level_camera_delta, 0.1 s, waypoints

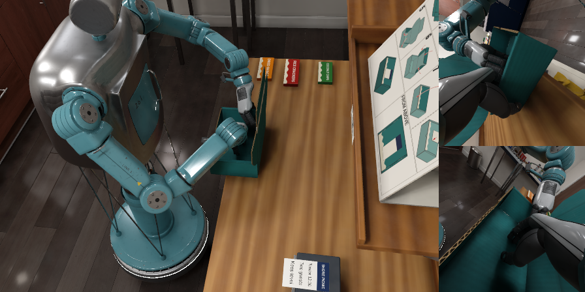R -39 1100 933, 1 100 1, 27 -2 96, 33, tips 15 25 123, 21 73 125, 4 72 125. L 28 1089 1042, 47 88 -10, 19 1 98, 19, tips 15 -32 123, 21 -68 125, 4 -66 126. Base. Camera 1977, -7 76 65, 100 10 0

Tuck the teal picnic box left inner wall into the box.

R498510497498500501507t500492502i500499500m500500500 L502502502499500501481t502479492i500516495m501511496 B501500500
